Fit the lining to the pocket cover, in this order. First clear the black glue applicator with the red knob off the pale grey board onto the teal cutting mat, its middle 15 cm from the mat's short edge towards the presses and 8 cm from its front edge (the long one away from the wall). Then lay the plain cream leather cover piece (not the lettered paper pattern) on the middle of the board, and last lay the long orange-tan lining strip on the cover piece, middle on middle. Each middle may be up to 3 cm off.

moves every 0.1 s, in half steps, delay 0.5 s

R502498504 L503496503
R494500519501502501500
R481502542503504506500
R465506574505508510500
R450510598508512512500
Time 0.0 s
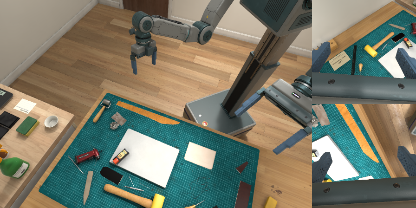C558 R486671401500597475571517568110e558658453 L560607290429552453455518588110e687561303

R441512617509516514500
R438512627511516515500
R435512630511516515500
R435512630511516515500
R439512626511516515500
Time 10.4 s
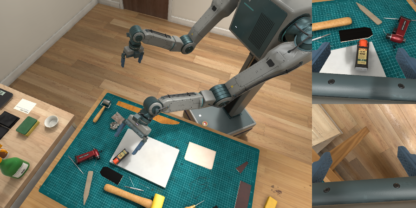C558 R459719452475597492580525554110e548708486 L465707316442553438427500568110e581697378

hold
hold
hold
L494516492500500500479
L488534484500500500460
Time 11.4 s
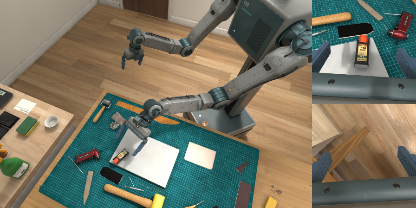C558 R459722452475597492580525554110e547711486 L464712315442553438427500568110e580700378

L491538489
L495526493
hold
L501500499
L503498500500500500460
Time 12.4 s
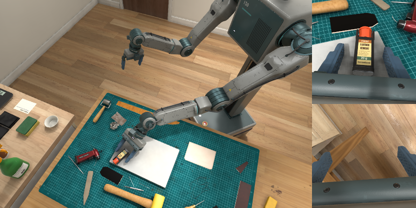C558 R459722452475597492580525554110e547711486 L458727309441553439428500569064e577694372

hold
hold
hold
hold
L506472505
L509448508
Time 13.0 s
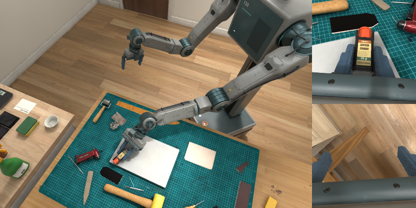C558 R459722452475597492580525554110e547711486 L458727309441553439428501569032e577694372

L512430511
L512432511
L509454508
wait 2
L503494500
hold
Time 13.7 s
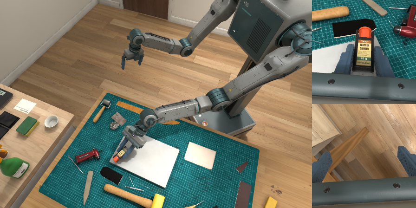C558 R459722452475597492580525554110e547711486 L460718311441553439428501569032e578696374

hold
hold
L528498502500498500500
L558498505500496500500
L595500506500494500500
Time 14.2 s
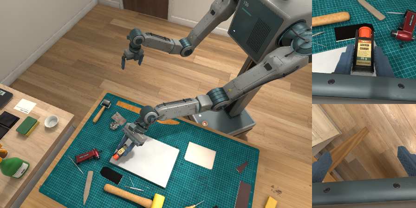C558 R459722452475597492580525554110e547711486 L460715311442553439428501569032e578696374

L619496506500494500500
L635496507500494500500
L643496507500492500500
L646498506500492500500
L646498506500492500500
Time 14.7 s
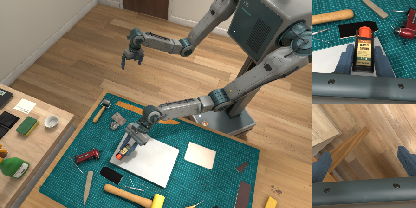C558 R459722452476597492580525554110e547711486 L467716312442553438427501568032e583703376

L646498506500492500500
L646498506500492500500
L646498506499490499500
L645498508499490499500
L645498508500490500500
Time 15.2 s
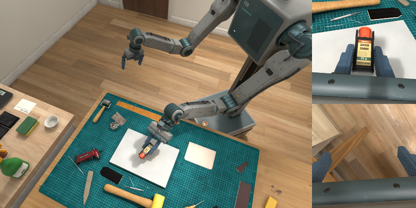C558 R459722452476597492580525554110e547711486 L498715313445553435424500564032e604720380

L646498509500492500500
L648498508500492500500
L648498508500492500500
L646498506500492500500
L646498506500492500500
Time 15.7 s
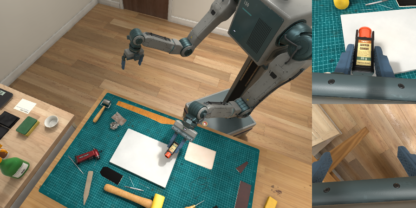C558 R459722452476597492580525554110e547711486 L525716315449553432420500560032e626730381

L646498506499492499500
L645498508499492499500
L642502508500492500500
L633506508500492500500
L612516505500492500500
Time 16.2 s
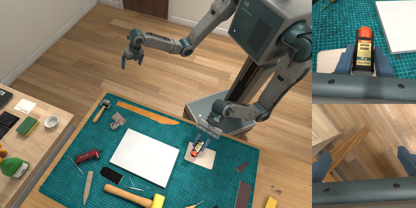C558 R459722452476597492580525554110e547711486 L555716317453553430417500556032e655734377

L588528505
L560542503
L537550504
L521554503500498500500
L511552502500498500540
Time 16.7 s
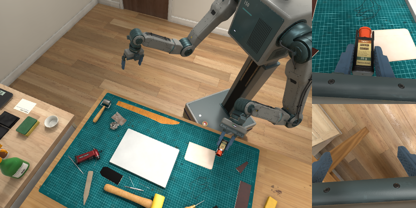C558 R459721452475597492580525554110e547711486 L583717318456553428414500552032e689725365

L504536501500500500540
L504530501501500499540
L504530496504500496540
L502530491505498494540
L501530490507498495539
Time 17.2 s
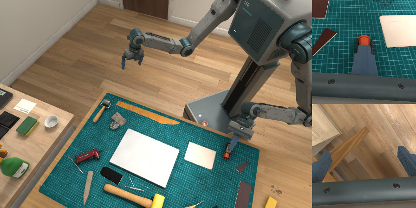C558 R459721452475597492580525554110e547711486 L591725319457552426413500550000e701720367

hold
L503494503
hold
L503494506
hold
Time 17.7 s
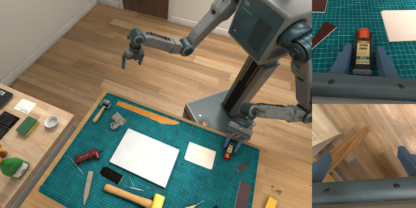C558 R459722452476597493580524555110e547711486 L591730319458553426413500550040e702720369

hold
hold
hold
hold
L505470507
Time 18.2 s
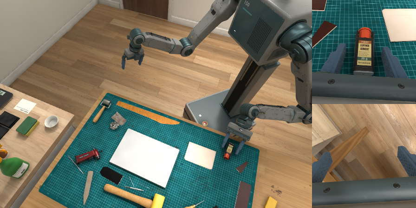C558 R459722452475597492580525554110e547711486 L591730319458553426413500550059e702720369

L502444513500500500511
L481420521501496499500
L454416523501492499529
L417430522503486497500
R500500503 L390452519504484498529
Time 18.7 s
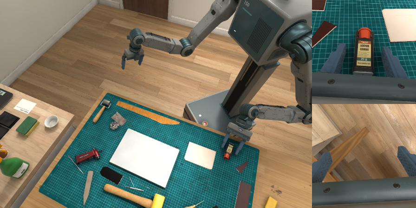C558 R459722452475597492580525554110e547711486 L591729319458553426413500550059e702720369

L379472517506484497500
L385480513504486498507
L406484511504488498500
L430486509503490500500
L456490506
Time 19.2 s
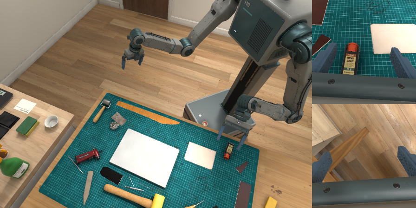C558 R459721452475597493580525554110e547711486 L581715322463555425410500544103e676732379

R503496500
hold
hold
hold
hold
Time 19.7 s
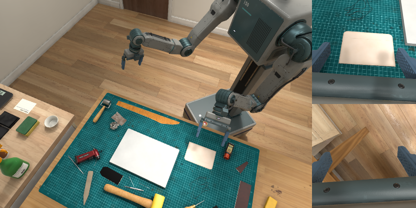C558 R459722452475597492580525554110e547711486 L561712324471557424407501536110e644735395

L495516485
L489536468
L482558451
L479568446
L482566454
L487560467
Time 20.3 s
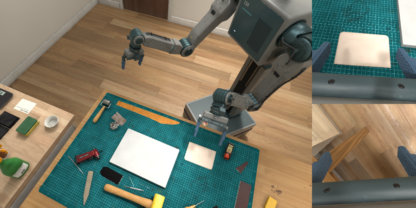C558 R459722452475597492580525554110e547711486 L560712324470557424407500536110e643735395

L492554479
L495550485
L497548489
L497546492
L500540494
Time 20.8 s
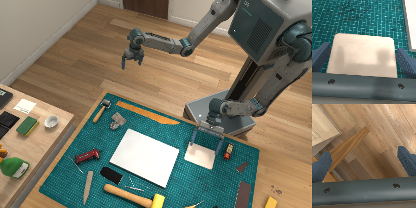C558 R459722452475597492580525554110e547711486 L557724315471557423407500536110e648735385

L500540494
L500540494508498497500
hold
hold
hold
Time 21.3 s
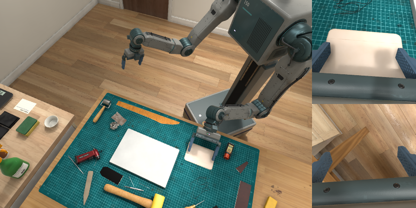C558 R460721453475597492580525554110e547711486 L555731313470555422407500536110e651735384

L500542494510498495490
L500542494510498495490
L500542494510500495490
hold
L500542494511500497490
L501542493510498495490
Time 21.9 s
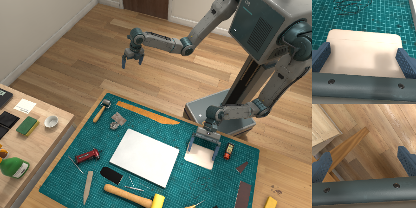C558 R460721453475597492580525554110e547711486 L555731313470554421407500536110e650735384

L503542494510498495490
L501542496510500495490
L501542496513500495490
L501542496513500495490
L503542494513500495490
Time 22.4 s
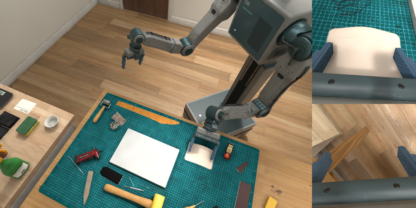C558 R460721453475597492580525554110e547711486 L555731313470553421407500536099e650735384

hold
L501542496510500495500
hold
L501542496510500495494
hold
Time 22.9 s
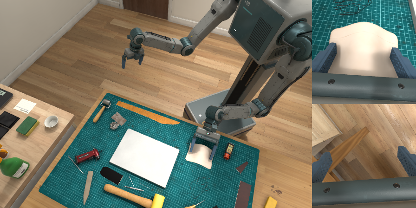C558 R460721453475597492580525554110e547711486 L555731312470553421407500536086e650735384

L501540496511500494490
L501532496
L501520496513500495490
L501510496510500495490
L501500496508500497490
L503494497506500497490
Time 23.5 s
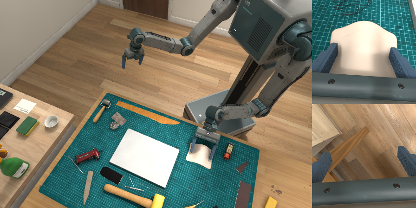C558 R460721453475597492580525554110e547711486 L555731313470553421407500536081e650735384

L504492498506500497490
L503490500504500498490
L503488500
L501478501
L503466500
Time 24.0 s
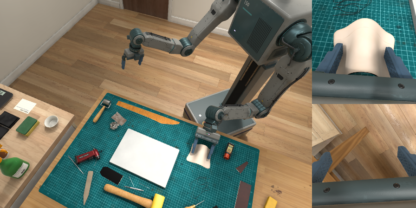C558 R459722452475597492580525554110e547711486 L555730312470556422407500536067e649735383

L503458500501500499497
L503456500
L501468501
hold
hold
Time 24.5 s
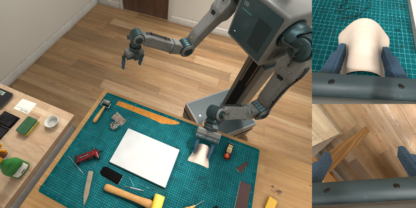C558 R459721452475597492580525554110e547711486 L555727312471557423407500536058e648734381

hold
hold
hold
hold
hold
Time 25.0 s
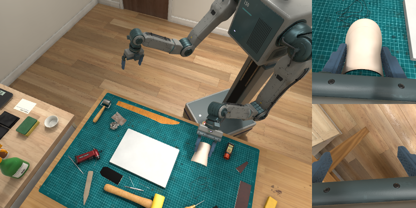C558 R459721452475597492580525554110e547711486 L555721312471558424407500536056e646734380

L500500503
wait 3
L486478501
L466458499
L432448497
L404456498
L380474498
L368486499500502500500
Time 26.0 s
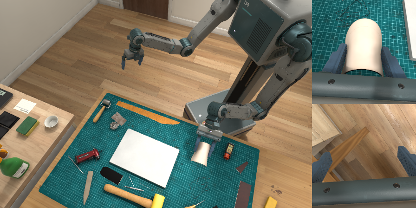C558 R459722452475597492580525554110e547711486 L555721312471558424407500536056e645734380

L365494499
L365496499
L364498497
L364498497500504503500
L365498496
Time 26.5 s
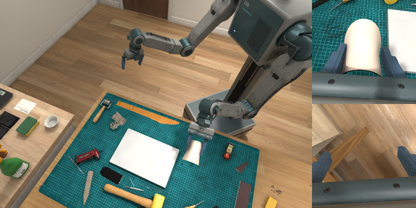C558 R459722452475597492580525554110e547711486 L538714311471558423407501536056e622729382

L371500498
L388504498500502500500
L407514498
L432526500
L455536499
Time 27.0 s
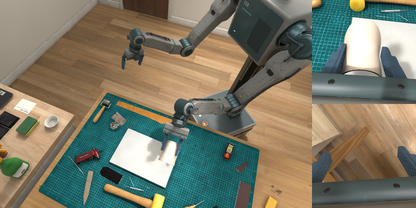C558 R459722452475597492580525554110e547711486 L509713310470558424407501537056e600718383

L476544500
L490544499500502503540
L500532500501502501540
L503518500500502500540
L503504500500500500540
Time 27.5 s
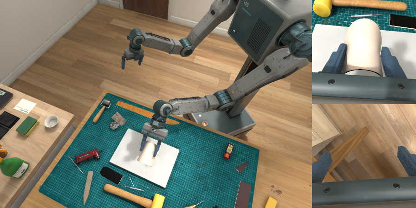C558 R459722452475597492580525554110e547711486 L487717310470558424407501538056e587708381

L503500500500500500534
hold
hold
hold
hold
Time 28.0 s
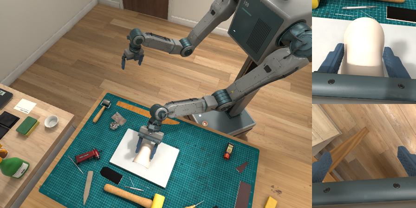C558 R459722452475597492580525554110e547711486 L486724310469558425408500539096e588708381

hold
hold
hold
L506474508
L511452521
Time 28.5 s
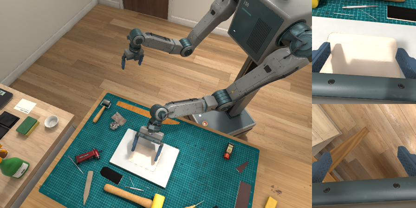C558 R459722452475597492580525554110e547711486 L486724310469558425408500538109e588708380

L523434540504502498500
L535434557510502495494
L548452572519504491500
L557474580529506486490
L566494588536508481500
L570504592539508481496
L573508595539508481500
L573508595539508481497
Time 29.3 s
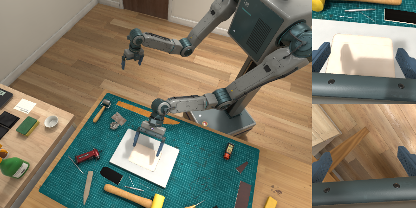C558 R459722452475597492580525554110e547711486 L491713318469562428408500540109e588710386

L569508590536508481500
L562508581533508482500
L551506566528506485500
L540504551522506488500
L525500531
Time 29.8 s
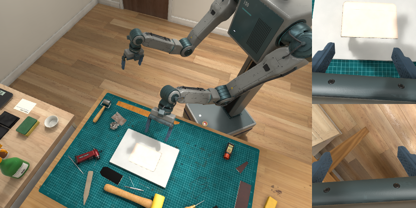C558 R459722452476597492580525554110e547711486 L503713334473580446410500545092e592714393

L515500516507502495497
L506498505
hold
hold
hold
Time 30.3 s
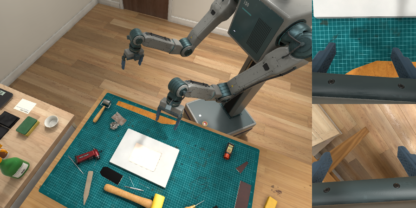C558 R459722452475597492580525554110e547711486 L514715349480591464413500549092e594715398

hold
hold
hold
L501514514507494498500
L500532527515488495500
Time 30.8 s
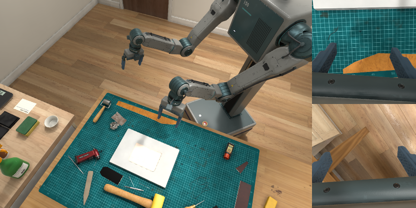C558 R459722452475597492580525554110e547711486 L515715350481592466413501550089e594715398

L498550541522482491500
L496558545525478490500
L498558541522480491500
L500556533518486492500
L502552524514492494500
L504548517511496497500
L505532510
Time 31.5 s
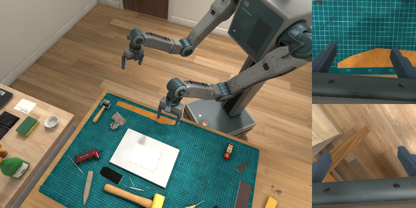C558 R459722452475597492580525554110e547711486 L514722355488596474409500542089e593715399

L504516504504500498500
L503508503
hold
hold
L516506485494506503500
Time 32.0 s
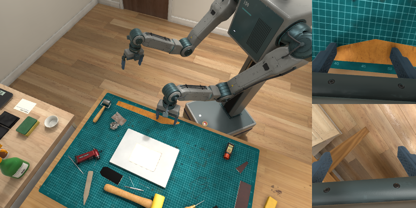C558 R459722452475597492580525554110e547711486 L514732360493598483407500535089e595716398

L531506469489510506500
L545506454482514508500
L550506445479516511500
L551506441474516514500
L551508441468516517500
R501498499 L549508444464516519500
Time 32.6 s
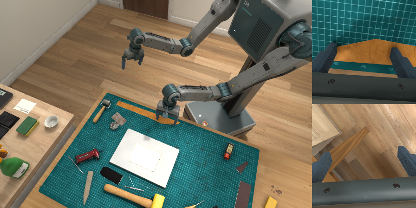C558 R459722452475597492580525554110e547711486 L514732360493598483407500537089e596717398

L547508448464514521500
R501498499 L546508450463512523500
L545508451463512523500
L542510454463510523500
L539510457464508524500
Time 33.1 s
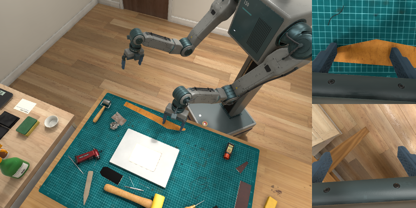C558 R459722452475597492580525554110e547711486 L523732350482593467411499547088e608724400

L538510462466506523500
L534510466470506521500
L530510470477506517500
L523512475482504514500
hold
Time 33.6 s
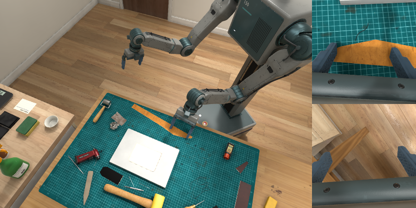C558 R459722452475597492580525554110e547711486 L532731340464575444416500554088e625731405

hold
L505512494500500500500
hold
hold
hold
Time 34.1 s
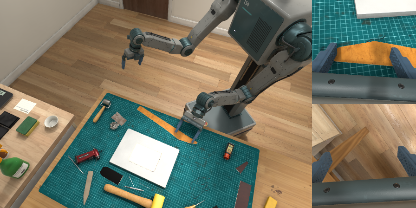C558 R459722452475597492580525554110e547711486 L537731336454559434418500557088e638734408

L504514493504500498490
L504516493504500498490
L505516494503500497490
hold
L501516496503500497490
L500516497504500498490
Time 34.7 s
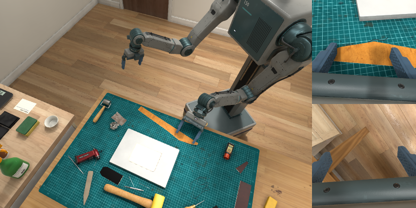C558 R459722452475597492580525554110e547711486 L537731335453557433418500558088e639734408

L500516497504500498490
L500516497504500498490
L500516497503500497490
L500516497503500497490
L500516497503500497490
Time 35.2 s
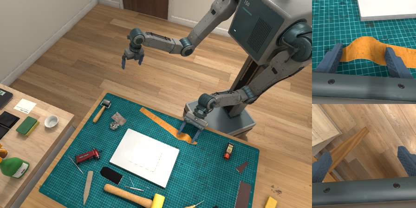C558 R460722452475597492580525554110e547711486 L538731335453557433418500557070e639734407

L500512497504500498490
L497494497504502498490
L491470495504502498490
L487442493503502497490
L486422492501502499490
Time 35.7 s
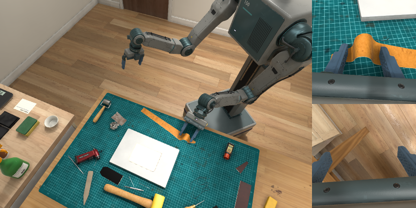C558 R460722452475597492580525554110e547711486 L538731335453557433418500557043e639734407

L487422496500502500495
L491436498
L496458499500502500497
L499478499500500500500
hold
